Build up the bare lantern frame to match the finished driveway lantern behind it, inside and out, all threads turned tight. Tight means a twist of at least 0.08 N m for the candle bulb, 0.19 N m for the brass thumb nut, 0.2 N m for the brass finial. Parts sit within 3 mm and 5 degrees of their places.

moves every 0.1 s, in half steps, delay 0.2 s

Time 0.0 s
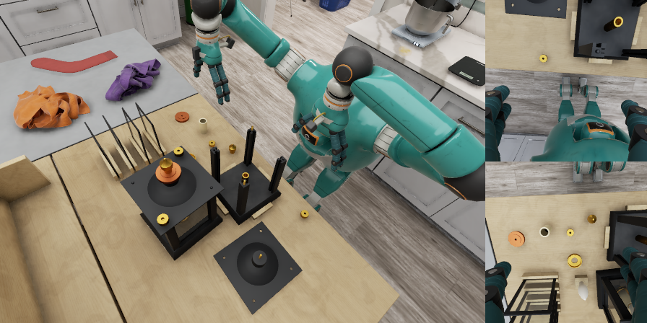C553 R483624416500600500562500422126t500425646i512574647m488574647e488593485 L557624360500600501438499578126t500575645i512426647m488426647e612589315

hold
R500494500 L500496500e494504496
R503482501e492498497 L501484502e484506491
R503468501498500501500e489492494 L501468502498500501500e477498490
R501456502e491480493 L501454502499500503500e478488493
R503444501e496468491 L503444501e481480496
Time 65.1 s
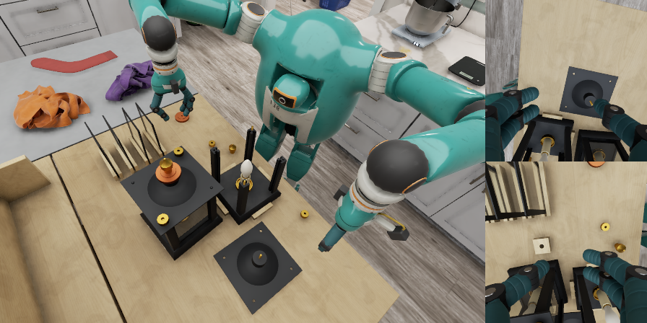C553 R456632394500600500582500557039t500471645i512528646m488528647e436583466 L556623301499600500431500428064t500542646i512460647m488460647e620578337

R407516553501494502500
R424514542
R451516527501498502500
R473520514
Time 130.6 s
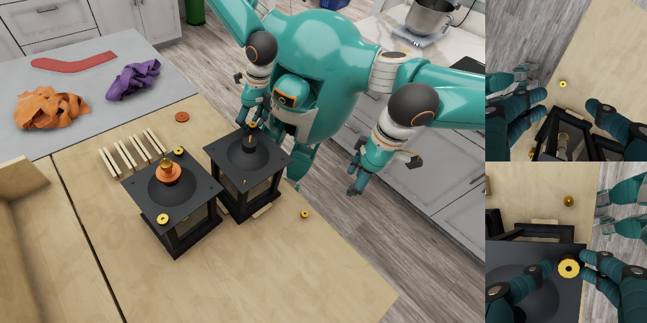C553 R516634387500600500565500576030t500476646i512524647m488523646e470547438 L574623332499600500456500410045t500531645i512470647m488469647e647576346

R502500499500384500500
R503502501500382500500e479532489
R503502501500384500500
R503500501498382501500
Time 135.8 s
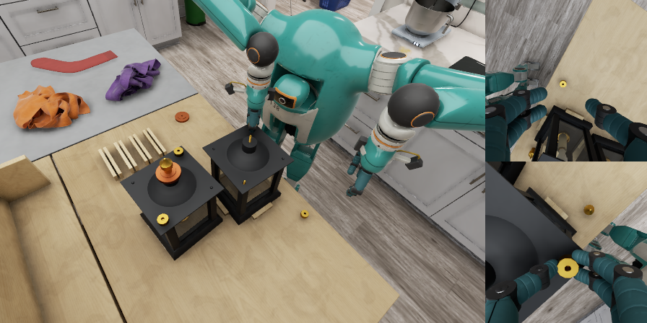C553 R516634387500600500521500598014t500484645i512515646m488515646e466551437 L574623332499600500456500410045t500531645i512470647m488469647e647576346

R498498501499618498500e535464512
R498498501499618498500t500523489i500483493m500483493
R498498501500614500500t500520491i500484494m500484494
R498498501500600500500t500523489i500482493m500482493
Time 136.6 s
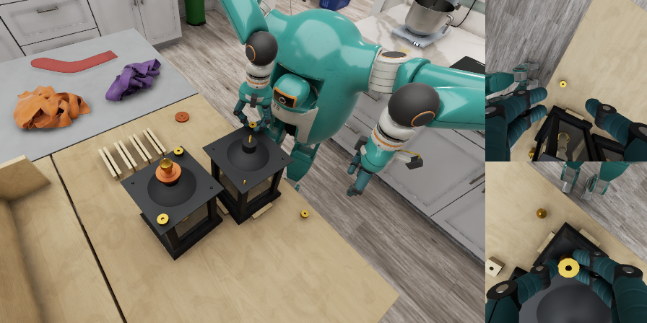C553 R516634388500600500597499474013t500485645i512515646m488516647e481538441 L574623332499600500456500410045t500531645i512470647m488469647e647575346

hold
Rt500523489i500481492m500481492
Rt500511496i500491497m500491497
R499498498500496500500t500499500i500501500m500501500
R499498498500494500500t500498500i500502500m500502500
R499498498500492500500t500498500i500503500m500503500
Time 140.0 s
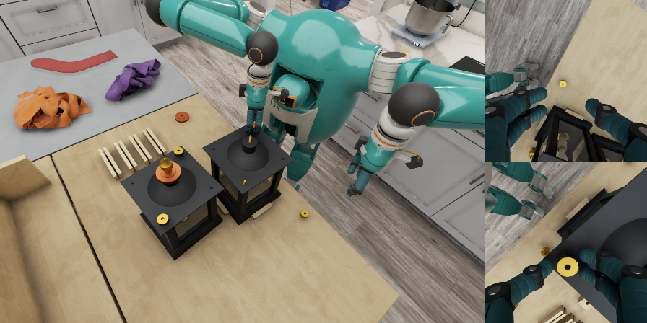C553 R516634388500600500508500400029t500476645i512524647m488523647e454576430 L574623332499600500456500410045t500531645i512470647m488469647e647576346

R500500500500452500500
R500500500500480500500
hold
hold
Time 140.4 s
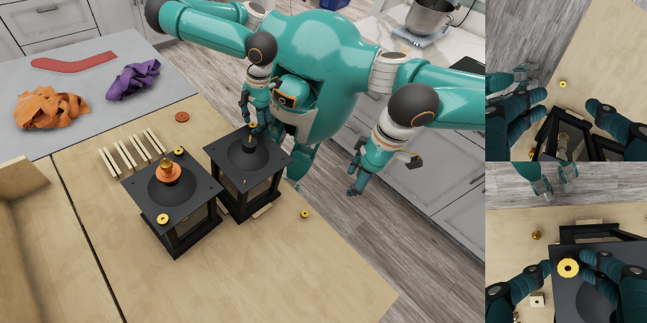C553 R516634388501600500563500422029t500476645i512524647m488523647e453580428 L574623332499600500456500410045t500531645i512470647m488469647e647576346

R499500498500502500500t500505500i500494500m500494500
R499500498500504500500
R500500500500506500500t500505500i500494500m500494500
R500500500500506500500t500505500i500494500m500494500
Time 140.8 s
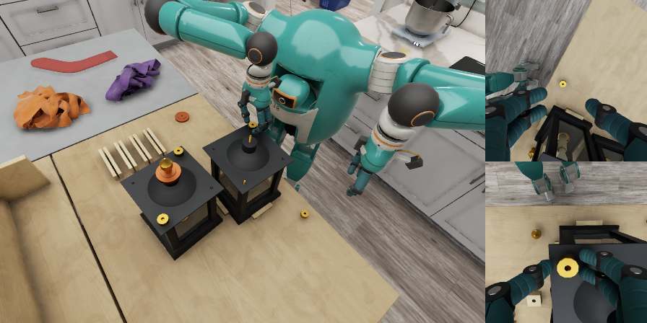C553 R516634387501600500564500423028t500477645i512523647m488522647e453580428 L574623332499600500456500410045t500531645i512470647m488469647e647576346

R500500500500504500500t500501500i500494500m500499500
R500500500500508500500i500497500
R500500500500530500500t500511496i500492497m500491497
R501500502500556500500t500521491i500485493m500483493
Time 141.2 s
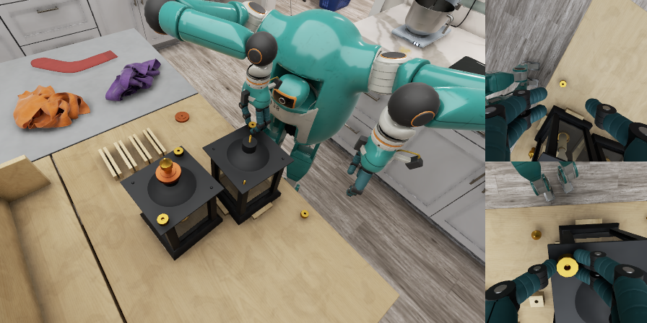C553 R516634387501600500561500421018t500481646i512517648m488517648e453580428 L574623332499600500456500410045t500531645i512470647m488469647e647576346

R501500502500584500500t500518492i500487494m500486494e505478507
R502500499500604500500t500518492i500487494m500487494
R502500499500616500500t500518492i500486494m500486495e507470508
R502500499502618499500t500519491m500486494
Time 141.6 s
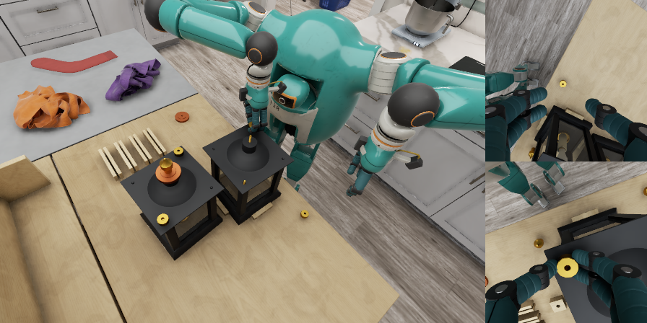C553 R516634388501600500527500404014t500483645i512515647m488515646e454577429 L574623332499600500456500410045t500531645i512470647m488469647e647576346

R502498499502616499500i500485494m500485494
R501498497500616500500t500520491e510470509
R499500498500616500500t500520490
R499500498500618500500t500522489i500483493m500483493
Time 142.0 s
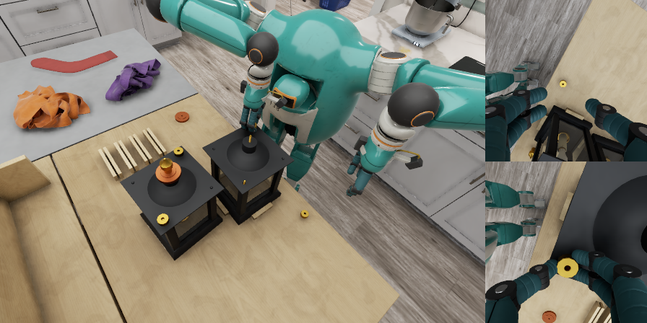C553 R516634388500600500444500417014t500484645i512515646m488515646e455572430 L574623332499600500456500410045t500531645i512470647m488469647e647576346

R499500498500618500500t500523488i500482492m500482492e512470508
R499498496500618500500
R499498496499618498500t500525487i500481491m500481492e513468512
R497498497499616498500i500480491
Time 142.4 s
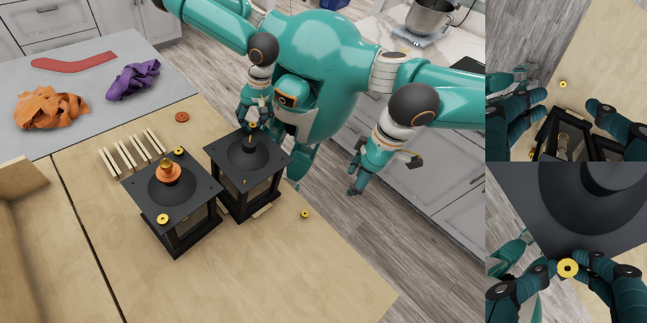C553 R517634387500600500401500489013t500484645i512514646m488514646e458566432 L574623332499600500456500410045t500531645i512470647m488469647e647576346

R497498499500616500500m500480491
R497498497502618499500e518470508
R497498497500618500500
R497498499500616500500
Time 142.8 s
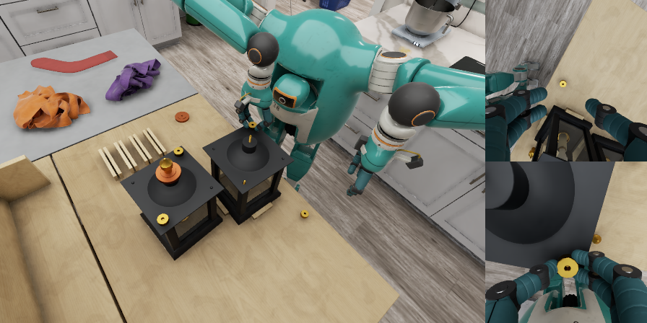C553 R516634387500600500427500569013t500484645i512514646m488514646e461560434 L574623333499600500456500410045t500531645i512470647m488469647e647576346

R496498500500616500500e522466513
R496498500500618500500
R496498500500618500500
R496498500499616498500e528466513
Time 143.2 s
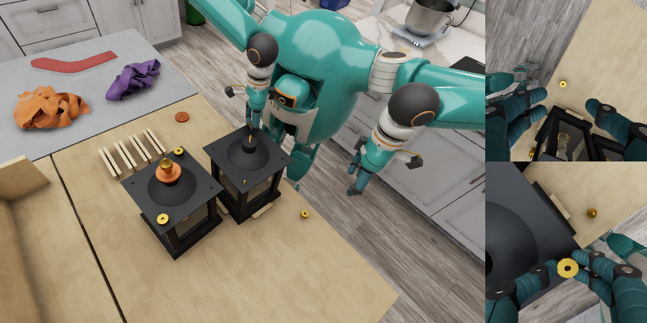C553 R516634387500600500506500600013t500484645i512514646m488515646e465553436 L574623332499600500456500410045t500531645i512470647m488469647e647576346

R496498500500616500500
R496498501500616500500
R498498501500618500500
R498498501500614500500
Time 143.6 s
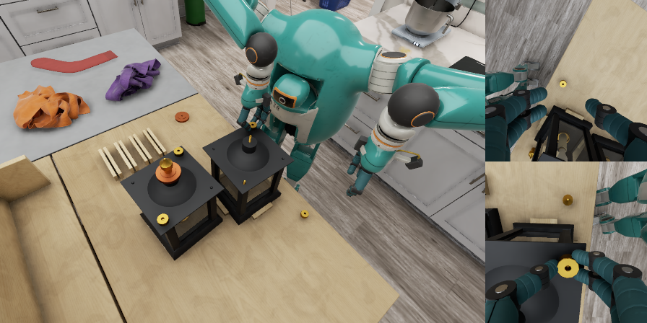C553 R516635387501600500580499560013t500484645i512515646m488515646e471546438 L574623332499600500456500410045t500531645i512470647m488469647e647576346

R497498499500596500500e542468510
R497498499500572500500
R497498499500540500500
hold
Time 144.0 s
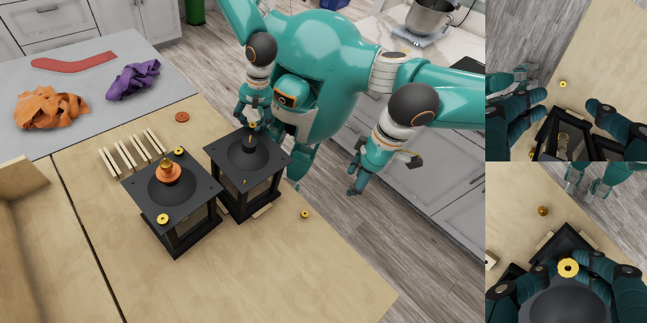C553 R516635387501600500598499483013t500484645i512515646m488515646e479539440 L574623333499600500456500410045t500531645i512470647m488469647e647575346

hold
hold
R497498499501496502500t500519491i500484493m500485494
R497496499501494502500t500507497i500494498m500495498
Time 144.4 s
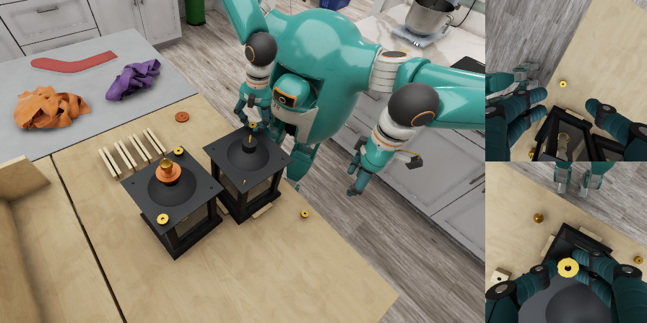C553 R516635387501600500594499465013t500484645i512515646m488515646e481537441 L574623332499600500456500410045t500531645i512470647m488469647e647575346

R497496499500494500500t500499500i500501500m500501500
R497498499498490501500t500498500i500502500m500502500
R499498498498468501500t500497500i500502500m500502500
R499498498500442500500t500496500i500503500m500503500
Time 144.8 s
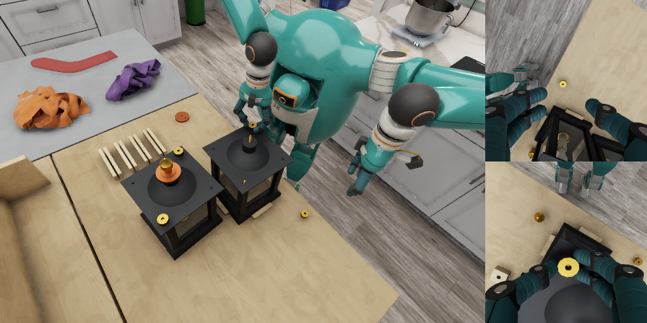C553 R516634387501600500595499468017t500483645i512517647m488517647e481537441 L574623332499600500456500410045t500531645i512470647m488469647e647575346

R499500498502414499500t500493500i500505499m500506499
R500502500501394502500t500496500i500505499m500506499
R500502500499386503500i500503500m500504500
R502500499500382500500i500501500m500501500
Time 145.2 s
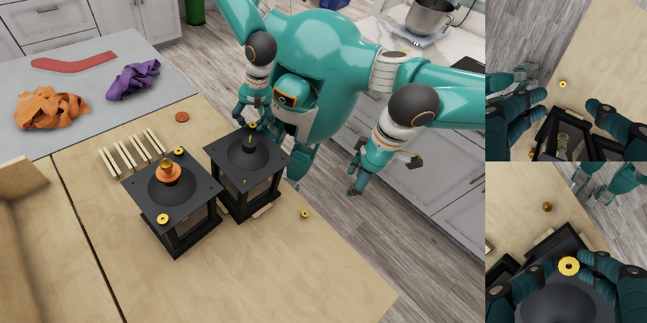C553 R516634387501600500599499517026t500478645i512522647m488521646e476541440 L574623332499600500456500410045t500531645i512470647m488469647e647575346

R502500499500382500500
R502500499500382500500t500499500m500499500e472532489
R502500499500382500500
R502500499498382501500
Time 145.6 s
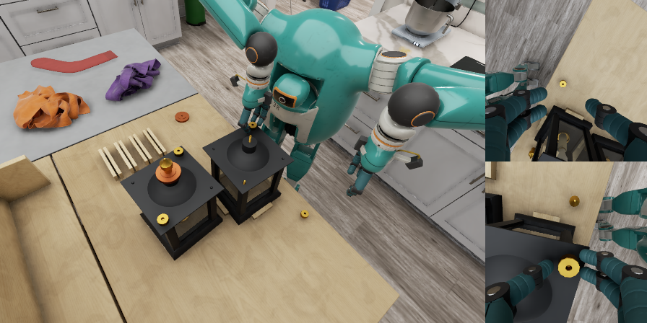C553 R516634387501600500551500586030t500477645i512524647m488523646e468549438 L574623332499600500456500410045t500531645i512470647m488469647e647575346

R502498499498384501500e482526492
R503502501501384502500
R503502501500384500500
R503500501500384500500
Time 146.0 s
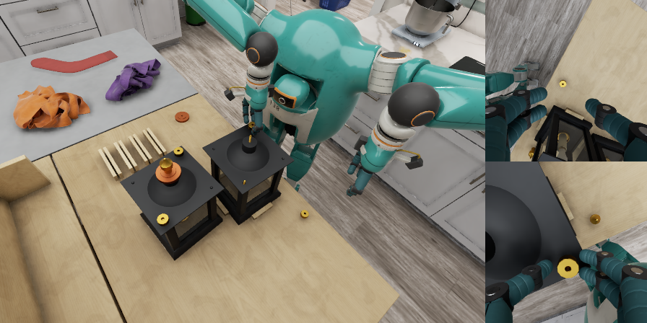C553 R516634387500600500466500594030t500476645i512524647m488523646e463555435 L574623333499600500456500410045t500531645i512470647m488469647e647576346

R501500502498382501500e485526493
R501500502498380501500
R501500502500382500500
R501500502500384500500e489526494
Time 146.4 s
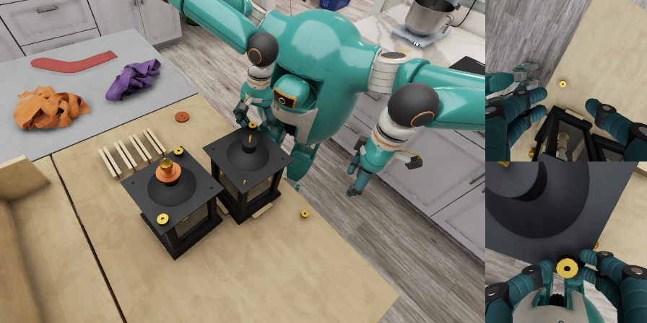C553 R516634387500600500406501535030t500476645i512524647m488523646e459562433 L574623332499600500456500410045t500531645i512470647m488469647e647576346

R501500502498384501500
R501500502498382501500
R499502503501382502500e490528491
R498500501500382500500
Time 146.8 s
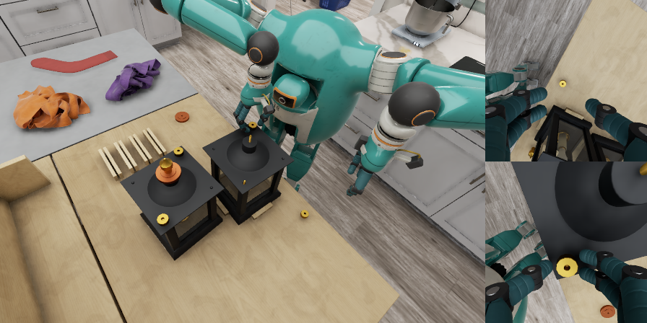C553 R516634387500600499413500450030t500476645i512524647m488523646e457568432 L574623332499600500456500410045t500531645i512470647m488469647e647575346

R500500500500384500500
R498500501498384501500e493524494
R498500501498384501500
R498500501500386500500
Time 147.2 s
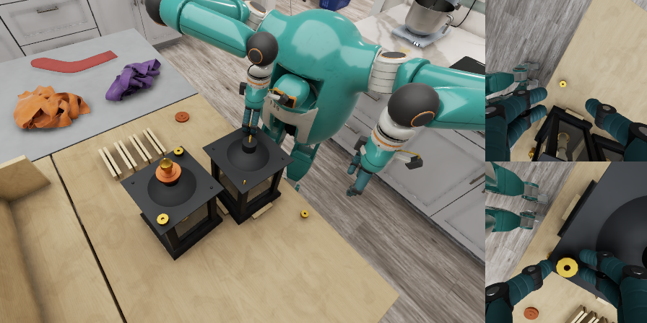C553 R516634388500600500483500402030t500476645i512524647m488523646e454575430 L574623332499600500456500410045t500531645i512470647m488469647e647576346

R500502500501406502500e497518493
R499500498500430500500
R500500500500460500500
R500500500
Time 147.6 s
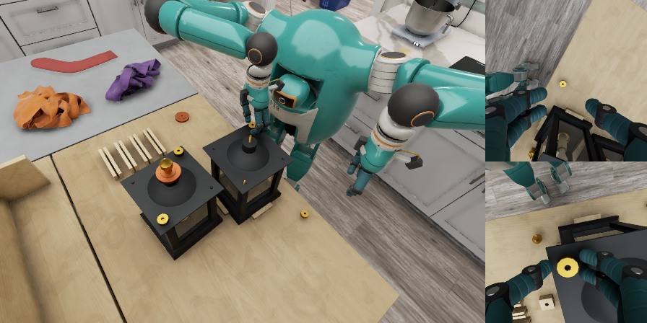C553 R516634388500600500555500417030t500476645i512524647m488523646e453580428 L574623332499600500456500410045t500531645i512470647m488469647e647576346

hold
hold
R500500500500502500500t500504500i500495500m500496500
R500500500500504500500
R500500500500504500500i500495500m500496500
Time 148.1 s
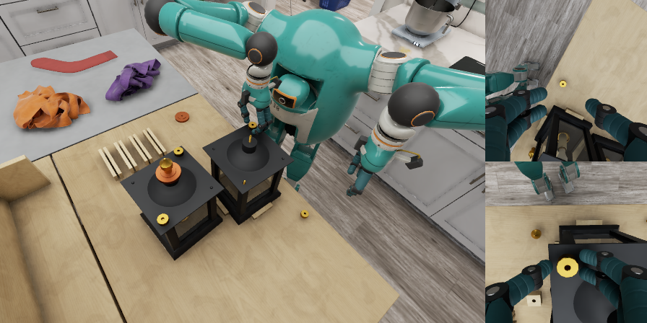C553 R516634387501600500564500423030t500476645i512524647m488523646e453581428 L574623332499600500456500410045t500531645i512470647m488469647e647576346

R500500500500504500500t500504500i500495500m500496500
R500500500500506500500i500495500m500496500
R500500500500510500500t500504500i500495500m500496500
R500500500500530500500t500500501i500499500m500499500
